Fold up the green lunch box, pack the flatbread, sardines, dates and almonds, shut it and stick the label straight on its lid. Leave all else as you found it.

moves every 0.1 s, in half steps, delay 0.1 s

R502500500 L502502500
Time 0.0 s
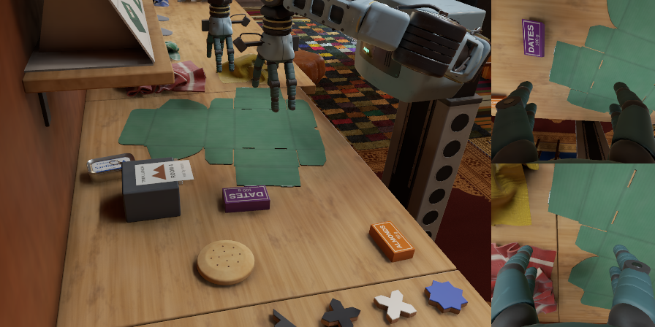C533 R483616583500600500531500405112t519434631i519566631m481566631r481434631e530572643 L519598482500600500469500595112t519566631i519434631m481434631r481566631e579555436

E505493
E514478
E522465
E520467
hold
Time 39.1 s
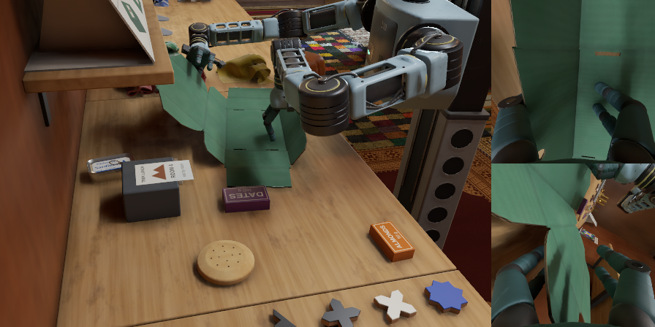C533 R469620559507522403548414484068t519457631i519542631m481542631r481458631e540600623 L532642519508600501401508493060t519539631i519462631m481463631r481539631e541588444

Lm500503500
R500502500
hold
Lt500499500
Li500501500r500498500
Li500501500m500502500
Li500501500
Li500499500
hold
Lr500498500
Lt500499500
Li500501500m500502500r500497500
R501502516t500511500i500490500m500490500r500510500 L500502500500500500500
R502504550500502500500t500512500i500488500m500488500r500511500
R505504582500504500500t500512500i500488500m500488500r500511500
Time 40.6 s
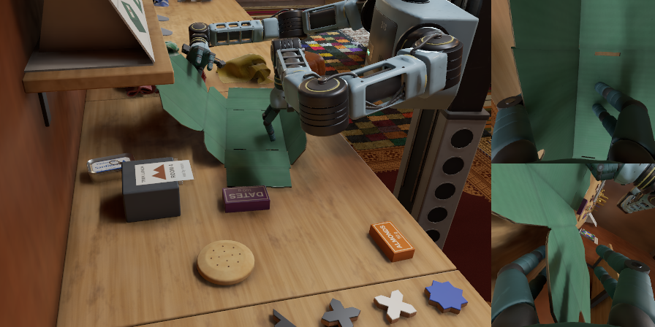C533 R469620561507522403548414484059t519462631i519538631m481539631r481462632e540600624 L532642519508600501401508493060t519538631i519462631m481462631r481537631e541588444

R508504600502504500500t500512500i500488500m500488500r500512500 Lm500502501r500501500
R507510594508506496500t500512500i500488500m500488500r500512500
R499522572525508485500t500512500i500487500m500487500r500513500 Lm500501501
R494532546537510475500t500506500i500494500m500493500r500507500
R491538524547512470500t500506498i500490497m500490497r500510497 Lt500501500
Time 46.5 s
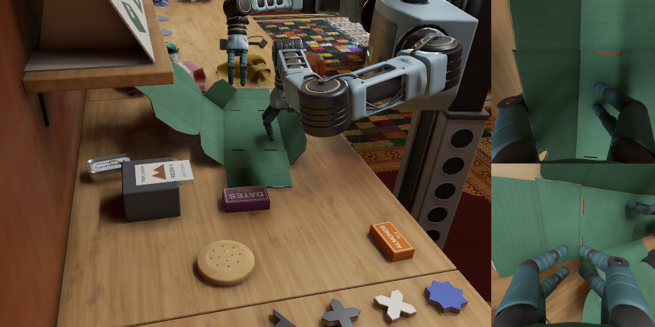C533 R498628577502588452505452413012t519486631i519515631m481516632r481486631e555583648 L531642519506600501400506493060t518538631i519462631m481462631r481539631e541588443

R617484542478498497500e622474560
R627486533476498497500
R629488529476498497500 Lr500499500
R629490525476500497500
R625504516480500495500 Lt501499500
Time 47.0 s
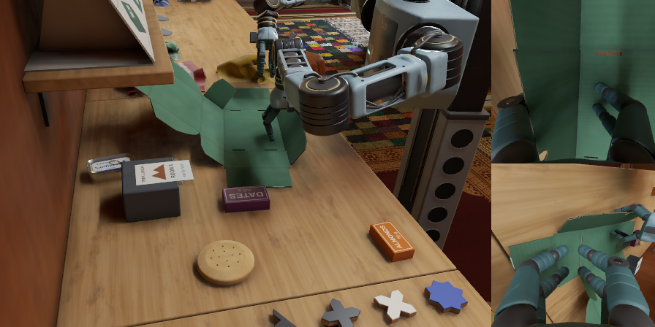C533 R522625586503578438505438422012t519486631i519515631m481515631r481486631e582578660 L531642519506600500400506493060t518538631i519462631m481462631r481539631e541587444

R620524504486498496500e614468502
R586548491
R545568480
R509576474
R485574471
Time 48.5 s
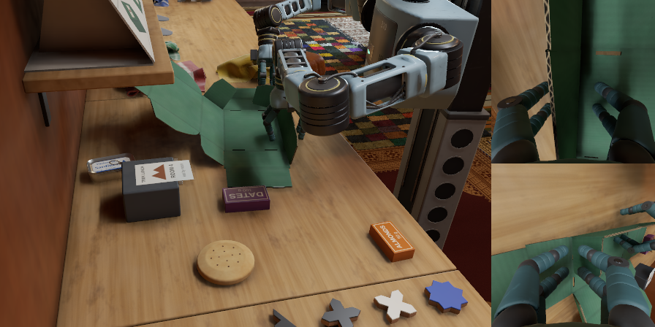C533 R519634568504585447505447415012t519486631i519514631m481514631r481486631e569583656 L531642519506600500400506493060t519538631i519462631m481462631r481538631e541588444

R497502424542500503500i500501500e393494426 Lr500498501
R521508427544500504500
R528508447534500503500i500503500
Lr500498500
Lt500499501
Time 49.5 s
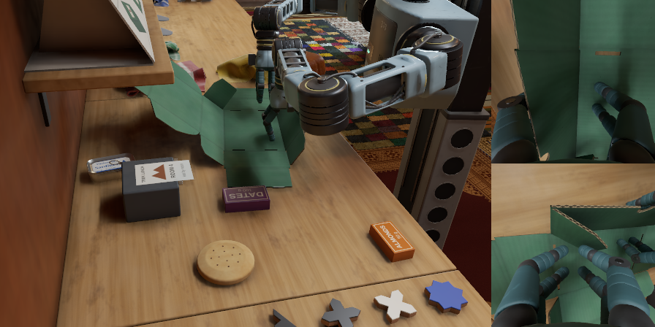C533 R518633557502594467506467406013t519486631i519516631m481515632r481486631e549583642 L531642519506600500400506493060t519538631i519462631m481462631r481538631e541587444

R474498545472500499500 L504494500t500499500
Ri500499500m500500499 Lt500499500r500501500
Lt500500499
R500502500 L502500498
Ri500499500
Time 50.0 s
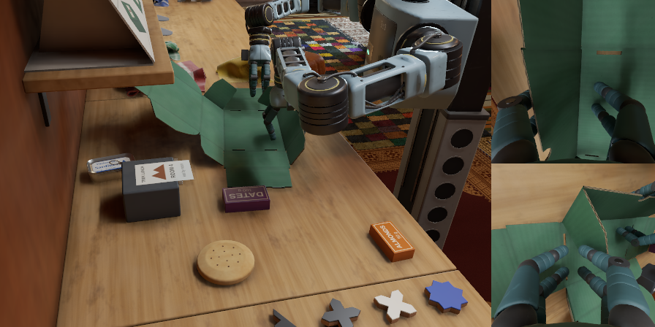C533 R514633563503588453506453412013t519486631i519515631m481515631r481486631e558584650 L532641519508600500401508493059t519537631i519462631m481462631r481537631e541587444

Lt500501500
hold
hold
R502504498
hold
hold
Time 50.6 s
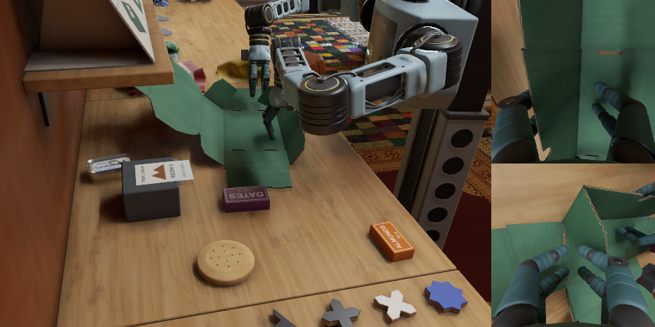C533 R513633563503588453506453412012t519486631i519514631m481515631r481486631e558584650 L532641519508600500401508493060t519538631i519462631m481462631r481538631e541587444

hold
R500492546 L506494494506500510500t500495500i500505500m500505500r500495500
R499484592498500500500 L510488490511500522500
R499476626490500500500 L514484489515502531500t500495500i500505500m500505500r500495500
R501476634478500499500 L514484489515502531500t500495500i500505500m500505500r500495500
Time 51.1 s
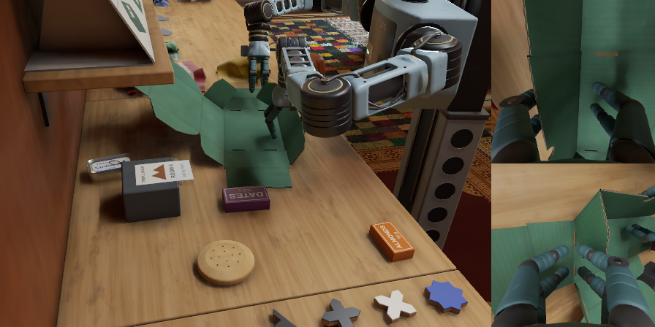C533 R513631572503588453506452412012t519486631i519514631m481515631r481486631e562583653 L532640518501600504400501493053t519534631i519465631m481466631r481534631e542587441

R503478638462500497500 L510490492509500520500t500495500i500505500m500505500r500495500
R507480640450500496500 Lt500495500i500505500m500505500r500495500
R509480640442500496500 L502500498t500495500i500505500m500506500r500495500
R509480632442500498500 Lt500495500i500505500m500506500r500495500
R507484592458500498500 Lt500494500i500505500m500506500r500495500
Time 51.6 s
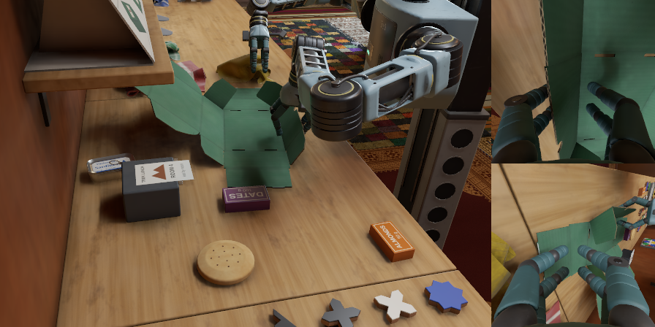C533 R514626602505568427504427432012t519486631i519514631m481515631r481486631e583578661 L534638517489599510401490493039t519527631i519472631m481472632r481528631e545586436

Lt500494500i500505500m500506500r500495500
R502498512492500500500 Lt500494500i500505500m500506500r500495500
R502502500 Lt500494500i500505500m500506500r500495500
Lt500494500i500505500m500506500r500495500
Lt500494500i500505500m500506500r500495500
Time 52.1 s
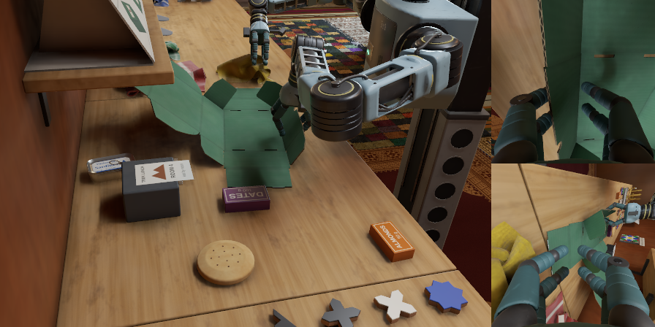C533 R514624610505557418503418443012t519486631i519514631m481515631r481486631e586577661 L533638517489599510401490493023t519518631i519479631m481481631r481521631e545586436

Lt500494500i500505500m500506500r500495500
Lt500494500i500505500m500506500r500495500
Lt500494500i500505500m500506500r500495500
Lt500494500i500505500m500506500r500495500
Lt500494500i500505500m500506500r500495500
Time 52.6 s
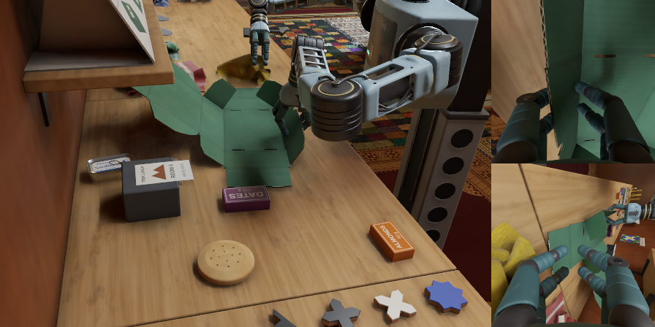C533 R515624610505557418503418443012t519486631i519514631m481515631r481486631e586578661 L533638517489599509401490493009t519510631i519485631m481488632r481515631e545586436

Lt500500499i500505500m500501499r500495500
Li500505500r500495500
Li500505500r500495500
Lt500495498i500505498m500508497r500495498
Lt500487495i500515492m500519491r500485492
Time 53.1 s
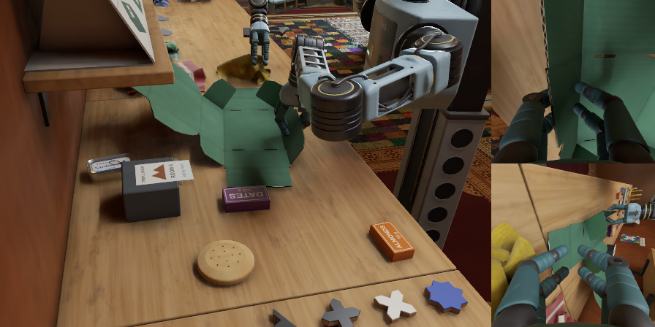C533 R515624610505557418503418443012t519486631i519514631m481515631r481486631e586578661 L533638517489599509401490493002t519509631i519491632m481489632r481508631e545586436

Lt500480490i500525484m500529484r500475484
Lt500479488i500528481m500531480r500472481
Lm500530482r500473482
Lt500481489
hold
hold
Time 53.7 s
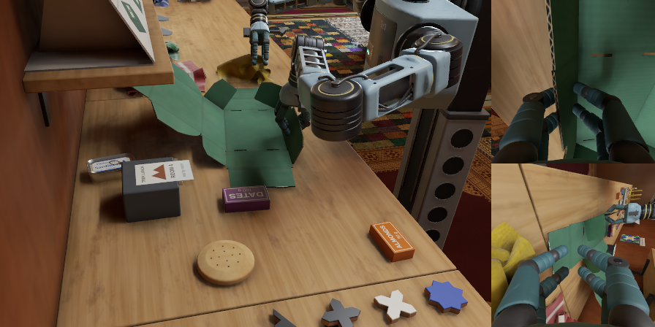C533 R515624610505557418503418443012t519486631i519514631m481515631r481486631e586578661 L533638517489599510401490493000t519506630i519493630m481492631r481506630e545586436

R498500498500498500500 L502492498506500502500
R496500498 L502480494512500502500
R496500498 L502466490518500503500
R498502498502498500500 L504458486522500501500
L505452482526500501500
L503450480530500501500
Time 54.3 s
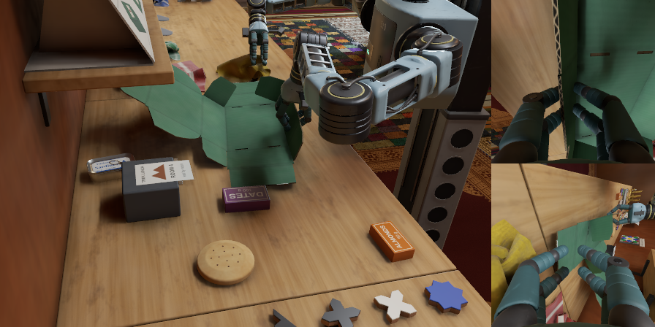C533 R514624610506557418504418443012t519486631i519514631m481515631r481486631e585578661 L533633516488598518401489492000t519506630i519493630m481493631r481506630e549585430

L503454478528500503500
R502502496 L503462480524500503500
R505510482 L502476488516500503500
R505520464
R506528452 L502498498t500482490m500528482r500472481
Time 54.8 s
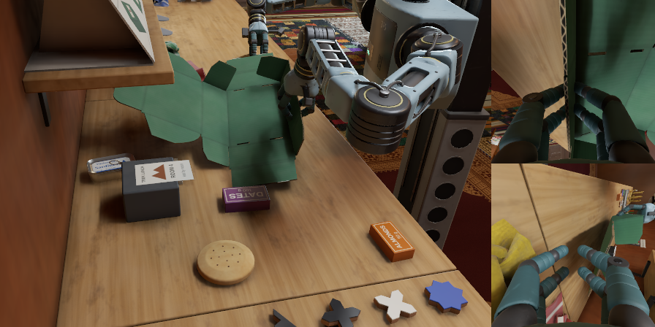C533 R514624609507558419504418442012t519486631i519514631m481515631r481486631e585578661 L534623513487593535401489491000t519506630i519493630m481493631r481506630e560582420

R506524448
R505496458 L502504500
R503466468 L502506502498500500500
R503450474 L502512506496500498500
R503452476 L500520508492500498500
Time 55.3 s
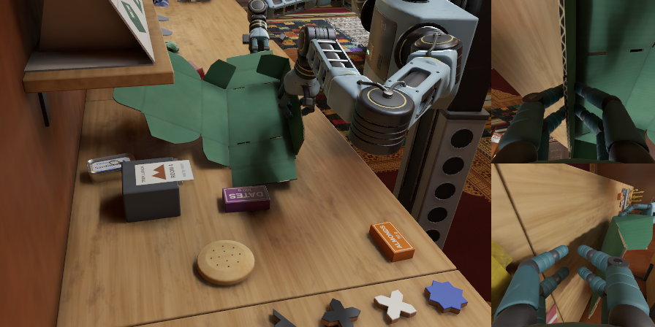C533 R514626600507558419504418442012t519486631i519514631m481515631r481486631e584579661 L534623513487593535401489490000t519506630i519493630m481493631r481506630e560582420

R503470478 L500528512488500500500
R505488478m500500501 L499536514482500499500
R505498476 L501542516478500499500
R505500470m500500501 L501548516476500499500
R505500458502500502500 L499552516474500499500
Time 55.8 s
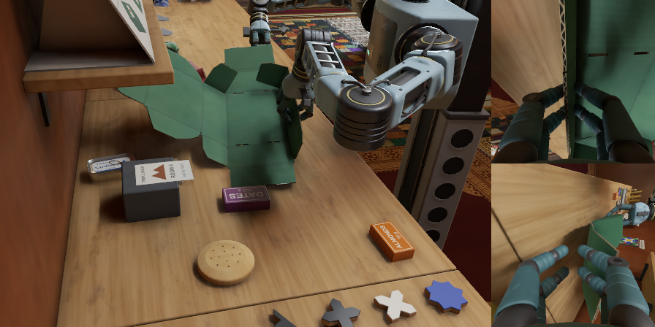C533 R515619595507558419504418442012t519486631i519514631m481514631r481486631e584578661 L534629515488596526401490492000t519506630i519493630m481493631r481506630e553584426

R506500448508500502500 L500550514474500497500
R507492428516500503500m500502500 L502538510480500497500
R507484412522500503500 L502522504488500500500
R509484408522500503500i500501500m500501500e452502488 Le492494512
R509490412520500503500 L502504498498500500500
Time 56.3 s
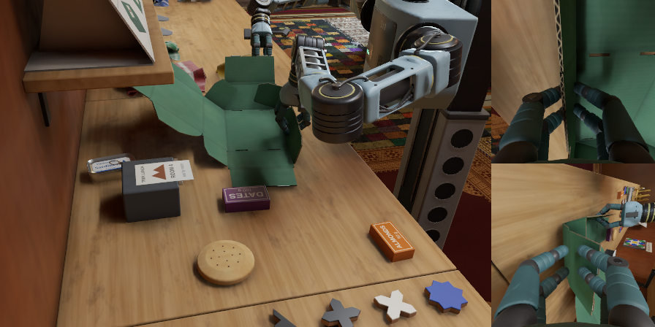C533 R516618583506564423505423436012t519486631i519514631m481514631r481486631e580579660 L533638517489599510401490493000t519506630i519493630m481493631r481506630e546587436

R509494422 L502502500
R508496432m500501500
R506498454
R505500476500500500500i500502500 Li500527483m500527483r500472480
hold
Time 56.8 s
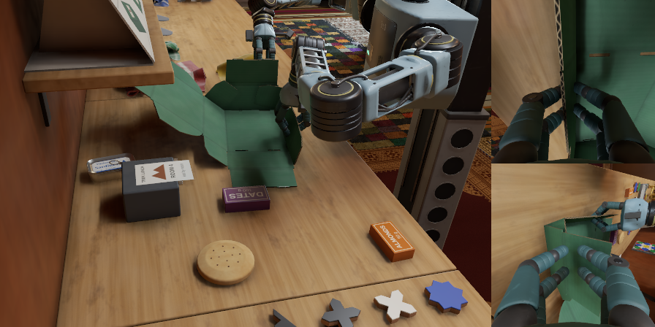C533 R517617567506571430506429429012t519486631i519514631m481514631r481486631e571580657 L533638517489599510401490493000t519506630i519493630m481493631r481506630e545586436

hold
hold
R523504539t500487500i500515500m500515500r500487500
R545506576t500481500i500526499m500525499r500481500
R571508597504500500500t500483500i500527499m500519500
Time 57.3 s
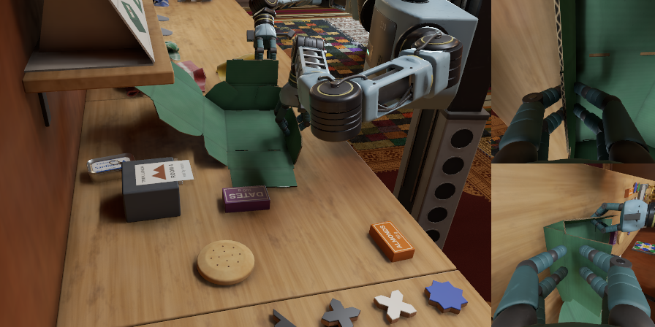C533 R519617569506571430505429429024t519480631i519520631m481520631r481481631e572580657 L533638517489599510401490493000t519506630i519493630m481493631r481506630e545586436

R583508589508496502500i500522498m500510500
R576504553515484515500i500508499m500502500r500495500
R562500512521468527500i500496501
R541494475523454537500i500491501
R524492453525446541500i500492501
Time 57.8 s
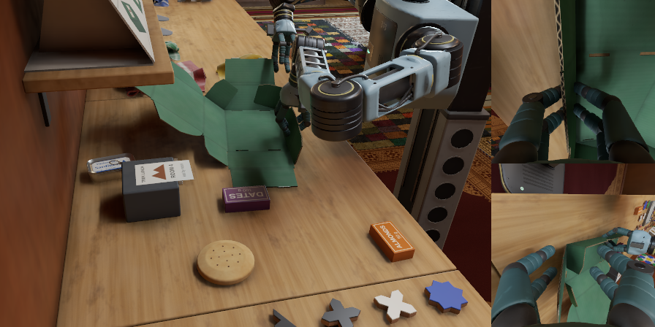C533 R533618582505577437520437425057t519467631i519540630m481534631r481467631e592574662 L534638517489599510401490493000t519506630i519493630m481493631r481506630e545586436

R512490442523442541500
R508490438523440541500
R506490438523440539500
R506490436523438535500e395506466 Le498500502
R504492436523436531500
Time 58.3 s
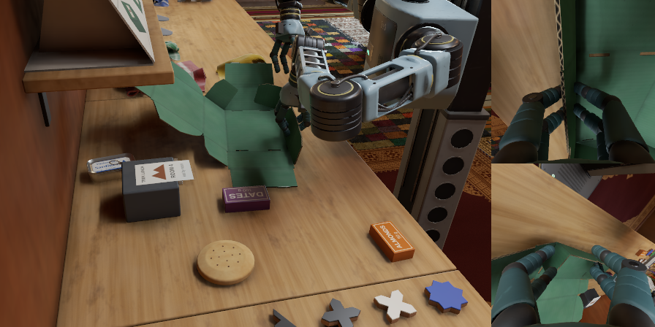C533 R536616570504588454567463436051t519467631i519534631m481534631r481467631e578577659 L533638517489599509401490493000t519506630i519493630m481493631r481506630e545586436

R502496436525436527500
R496504434525434521500
R488512432525434515500 Lr500471479
R479522427528434507500
R473534427528436499500
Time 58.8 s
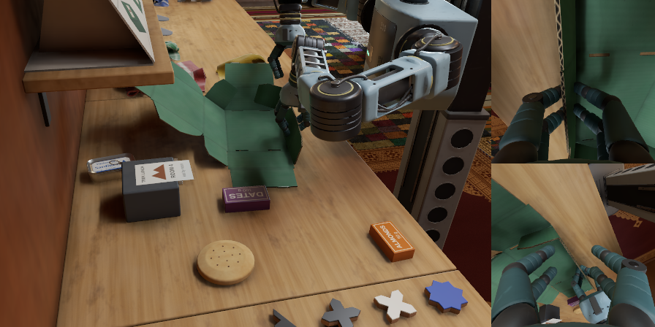C533 R535616556507596474595485472051t519467631i519534631m481534631r481467631e552577646 L533638517489599509401490493000t519506630i519493630m481493631r481506630e545586436

R465550429526440495500
R462566437522446493500
R466582457516464495500
R471592477
R472588493
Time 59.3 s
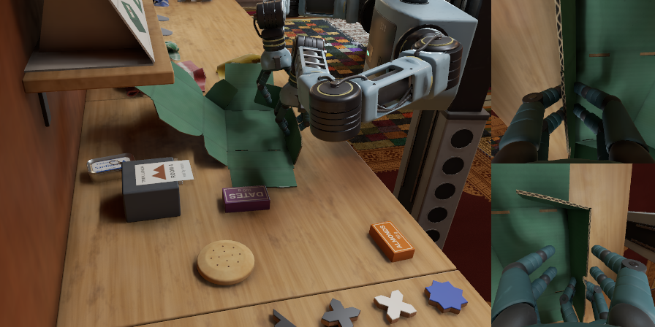C533 R527628544518598496598483508051t519467631i519534631m481534631r481467631e534581621 L533638517489599509401490493000t519506630i519493630m481493631r481506630e545586436

R472576499m500499500e500524492
R478556499m500498500 Li500527482m500526484
R488538500m500497500
R496526500 Lm500524485
R498526502i500496501m500495501
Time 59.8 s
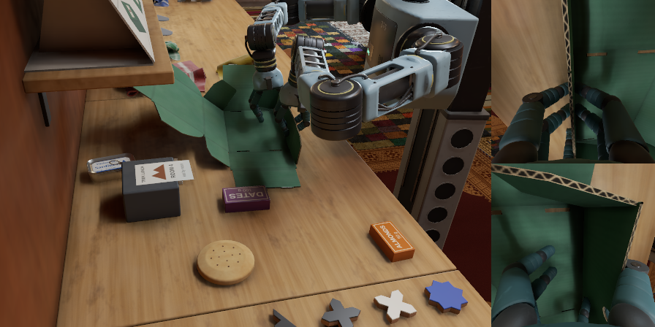C533 R523640543518598496598483509054t519467631i519537630m481537631r481467631e533585618 L533638517489599509401489493000t519506630i519493630m481495630r481508630e545585436

Ri500494501m500494501
Li500526483m500522487
R500518502i500494501m500493500
hold
Ri500494500
Rt500498501i500494500m500494500
R498514502
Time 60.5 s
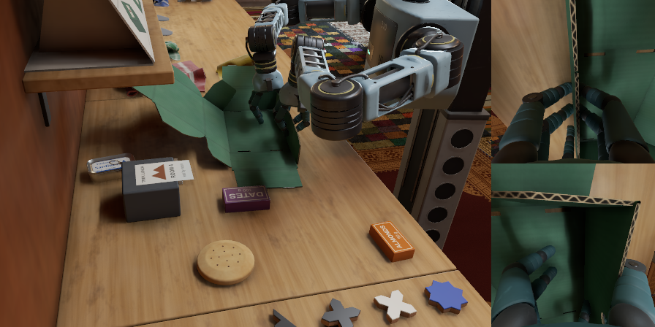C533 R523641543517599496598484509051t519467631i519534631m481534631r481467631e533586618 L533638517489599509401489493000t519506630i519494629m481496630r481508631e545585436

R498506502i500494500m500494500
R500502504m500494500 L506504502
R500500508500502498500 L504504506500504500500m500521488r500468478
R499500516500506498500m500494500 L504502512500506500500
R501500526498508498500 L501502522500510500500
R503502534498510500500t500501499i500498500 L499504530498512500500
R505502540498512500500 L497504534498514500500
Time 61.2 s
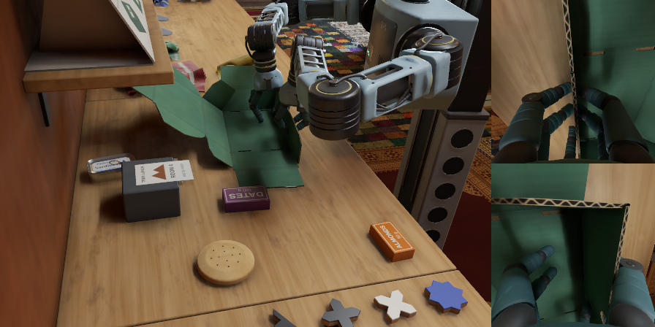C533 R523641545517598496598483507048t519466632i519530631m481532631r481467631e534586620 L533638519489599510401490494000t519505630i519493630m481496630r481509631e544586437

R505502538500512500500i500501500m500497500 L497504534500516500500
R505502534500512498500i500503500 L497504530500514500500
R503504526i500504500m500499500 L497504524500512500500t499484491i500529482m501520489r500467477
R503508518500506498500 L499504516
R502512510m500500499 L502504510
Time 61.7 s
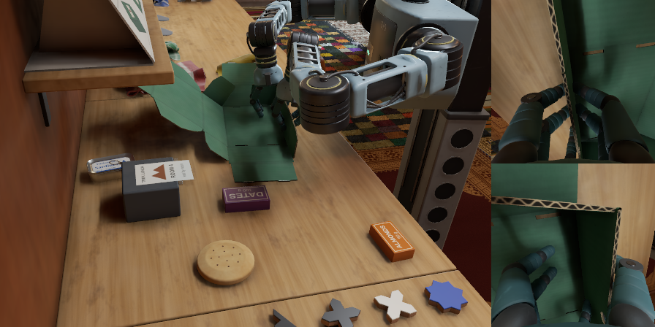C533 R523641552517598494599483499048t519467631i519531631m481531631r481467631e538586628 L531638525490599510401490502000t519505630i519492630m481496630r481509631e541586443

R502516504
R502518502
Rt500499501m500499500
Rm500499501
hold
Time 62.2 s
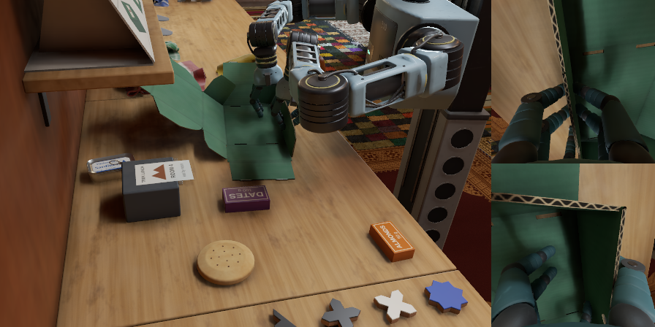C533 R523642553516599495599484498049t519468630i519533631m481533630r481467631e538586628 L531638526490599510401490503000t519505630i519492630m481496630r481509631e540586444

Rt500498502
Lr500467476
L500502502500500500500
Rt500497501
hold
Rm500497500
Rt500496501 L500502502500500500500
Rm500497500
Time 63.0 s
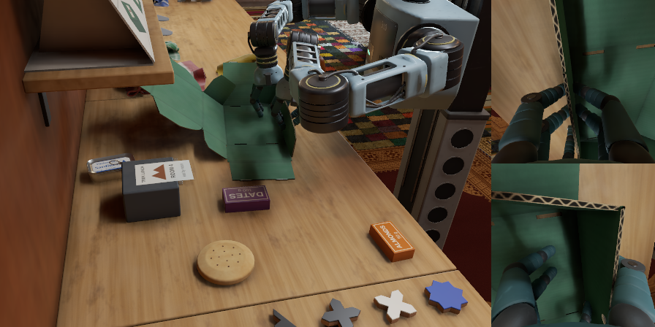C533 R523641553515599495599485498049t519468631i519533631m481534631r481467631e538586628 L531638526490599510401490502000t518505630i519492630m481496630r481508631e540586444

Rm500497500
hold
Rt500496501m500497500 Lt500485492i500528483m500519489r500468477
Rt500495501 Lt500493496i500514493m500509495r500483491
Lt500501500i500499500m500499500r500501500
Lt500502500i500498500m500498500r500502500
Lt500504500i500496500m500496500r500504500
Lt500506500i500494500m500492500r500505500
Lt500507501i500494501r500505500
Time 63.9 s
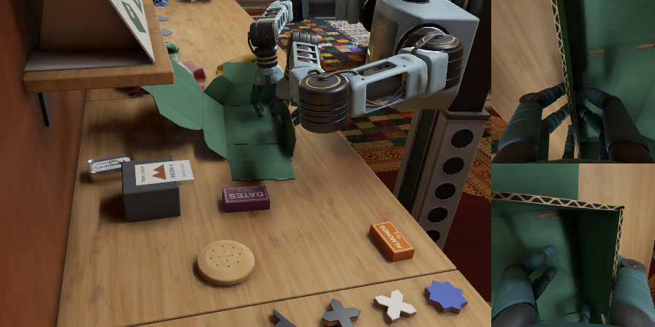C533 R523641553515599495599484498050t519467631i519533631m481533631r481467631e538586628 L531638526490599510401490501002t519508630i519489630m481493630r481512631e540586444

Rt499495501 Li500498501r500502500
Rt499494501
R502518504498502496500
Lm500499501
hold
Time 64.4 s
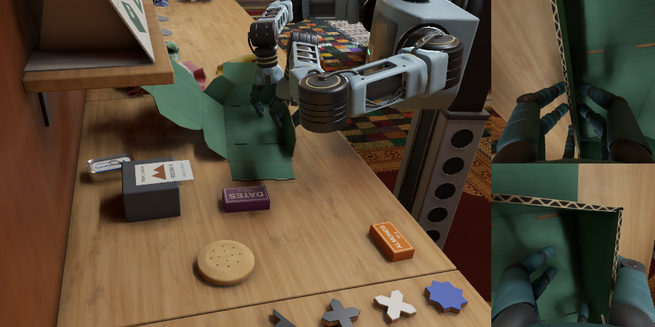C533 R523641553515599495599485498050t518467631i519533631m481533631r481467631e538586628 L531638526490599510401489502013t519514631i519485631m481486631r481515631e540586444

Rt500494502
L500478492502500500500
Rt501494502m500499501 L503438480506492500500
R502518502t501493501 L499410464512480498500
L492404454516466497500
L476426447518454493500
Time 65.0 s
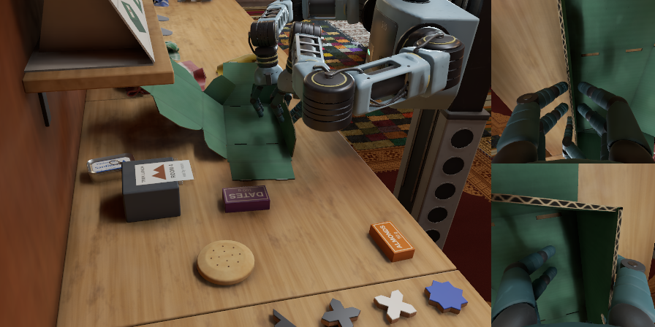C533 R523641553515599495599485498050t518467632i519533631m481534631r481467631e538586628 L532629523489598513401489497013t519514631i519486631m481485631r481515631e542583440

Rm500498500 L460458443520444489500
L446486440521440485500
L440500440521436483500
Rt501493500m500499499 L440506440521436481500
L440506440521436481500
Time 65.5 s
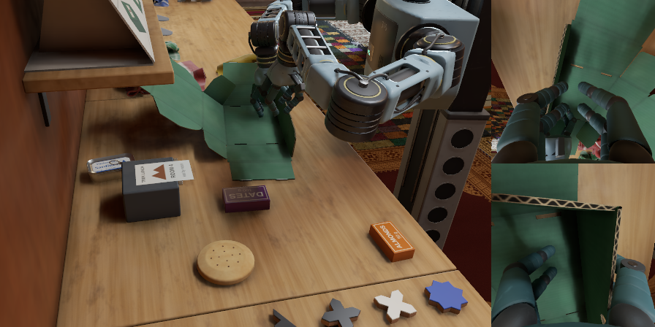C533 R523641553515599495599485498050t519467631i519533631m481533632r481467631e538586628 L524620511490597524409501458013t519514631i519485631m481485631r481515631e552581427

Rt500492501 L440506440521438479500
L440506442521438477500
L440506442519438475500
L440506442519438475500
L440506440519440475500
